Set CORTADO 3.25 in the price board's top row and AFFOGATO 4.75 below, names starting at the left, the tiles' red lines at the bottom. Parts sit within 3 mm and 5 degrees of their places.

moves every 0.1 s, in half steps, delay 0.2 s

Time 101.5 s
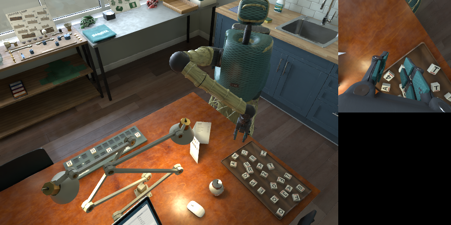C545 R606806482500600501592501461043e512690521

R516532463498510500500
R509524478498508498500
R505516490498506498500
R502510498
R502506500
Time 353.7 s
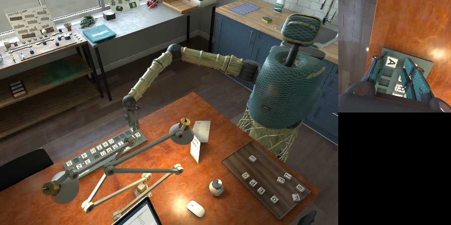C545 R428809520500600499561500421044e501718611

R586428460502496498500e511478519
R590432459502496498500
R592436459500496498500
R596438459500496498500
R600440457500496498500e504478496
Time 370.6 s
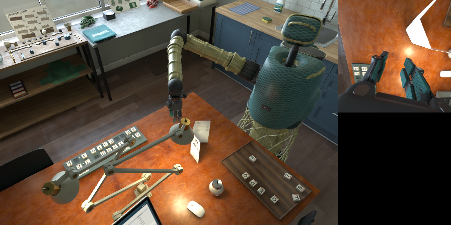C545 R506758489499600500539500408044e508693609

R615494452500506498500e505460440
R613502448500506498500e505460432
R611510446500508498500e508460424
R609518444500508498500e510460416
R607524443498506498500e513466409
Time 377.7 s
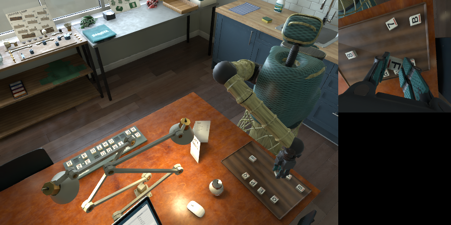C545 R635791420500600499508499400035e554674492

R398456571502494500500e420482606
R396456569502492500500e424486612
R394458567502492500500e430492615
R393458565504494502500e436496617
R393458565504494502500e440504619
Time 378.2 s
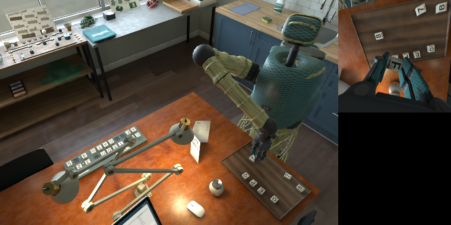C545 R607778439501600499516499401035e531669523

R393458563502492502500e446508623
R391460560502492500500e452512624
R389464560502494500500e458518622
R387466558502494502500e464522618
R385468556502494502500e470528613
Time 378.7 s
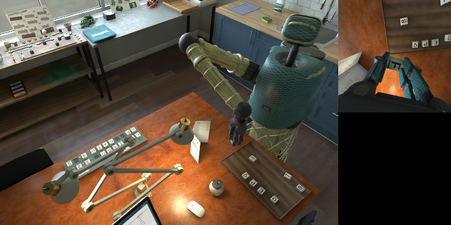C545 R577767457501600499522499403035e516672558

R383470554502494502500e474532609
R381474554502492502500e481534601
R381480554502492502500e485536593
R379484552502494502500e488540585
R379488548502494502500e490540578
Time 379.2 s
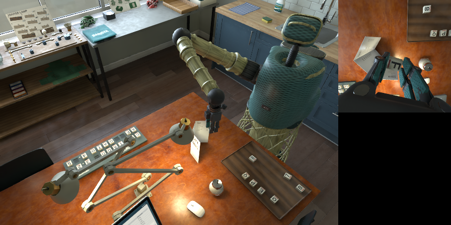C545 R545758472501600499529499404035e510682588

R377494546502492502500e493540568
R375500546502492502500e495538560
R376504544502494502500e495536550
R376512542502494502500e494538540
R376520538500492502500
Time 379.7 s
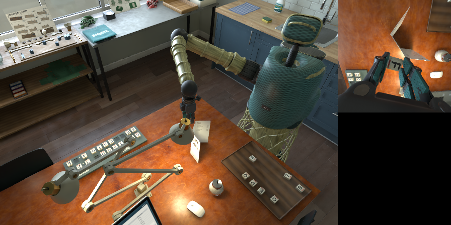C545 R512756485501600499536499407035e508693607

R374524536500492502500
R376528536502494502500e493528514
R378536534502494502500e492530506
R378542530500492502500e492526500
R378548528500492502500e490524491
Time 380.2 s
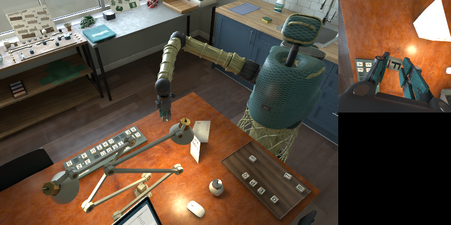C545 R478762496501600500542499409035e506702612

R381550526500494504500e487524481
R383556524502494504500e487522475
R387562524500492502500e486522467
R389568522500492502500e484528461
R391572520500492504500e482530453
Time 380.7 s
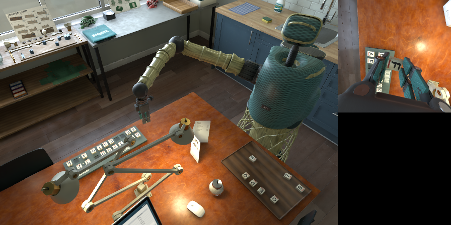C545 R445776503501600500548499412035e502708606

R395578517500494504500e483534447
R401584513500494504500e481544441
R415584512502492504500e483548441
R435576509502492504500
R454562504500494504500
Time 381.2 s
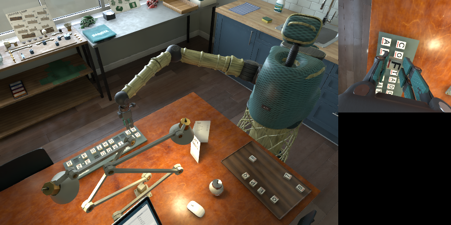C545 R416797508501600500554499416035e497719591

R468550502500494502500
R482538501500494502500
R490528499
R496516500
R500508498
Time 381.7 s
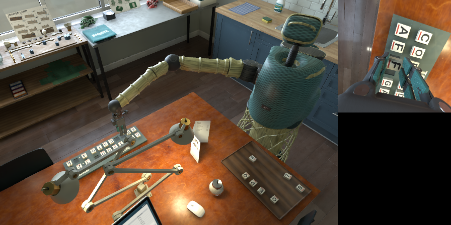C545 R406812509500600500559500419035e496726582

R502504498
R502502500
R502500500
hold
hold
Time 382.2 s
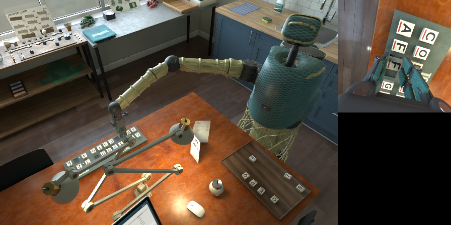C545 R405814509500600500559500419035e496727582

hold
hold
R502498498
R504496498
hold
R502498500
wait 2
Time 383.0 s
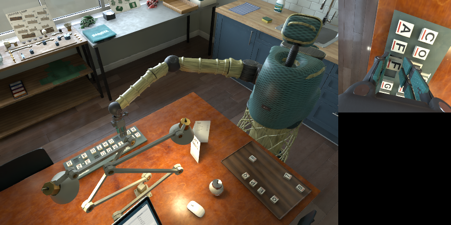C545 R406814509500600500559500419035e496727582

R502504500
R502512500
R502516500
R502514500
R502510500
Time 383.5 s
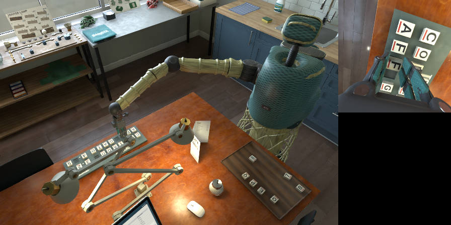C545 R406817509500600500559500419035e496728582

R502508500
R502510500
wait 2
R502506500
R502504500
R502502502
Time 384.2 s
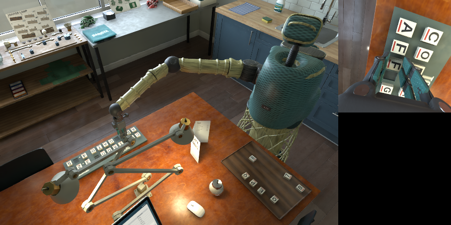C545 R406818509500600500559500419035e496728581

R502498504
R504496502
hold
R504498500
R504498498
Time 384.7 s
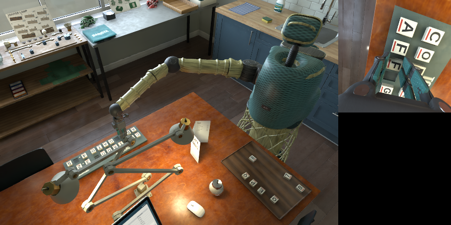C545 R405819509499600500559500420035e496728582

R502498500
hold
R502500502e500508504
R504502502
hold
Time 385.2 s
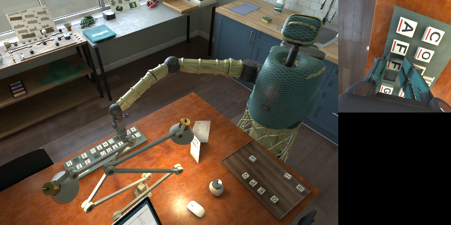C545 R405819509500600500559500419035e496729582

hold
hold
R504500500500500498510
R504500500500500498508
R502498500
hold
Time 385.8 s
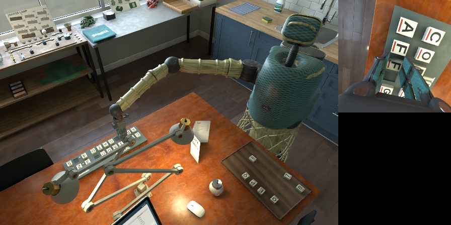C545 R406819509500600500560500420045e496729582

R500492500
R500482500
R508470498500494500500
R520458495500482500500
R534446494500468500500
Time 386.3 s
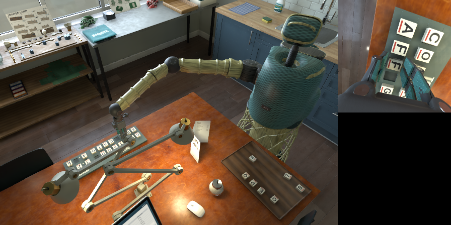C545 R406817509500600500560500420044e496728583

R551436491500458500500
R567430487500450500500e509468555
R581426486500448498500e511470557
R591426483500448498500e513470555
R597430481502448498500e515472551
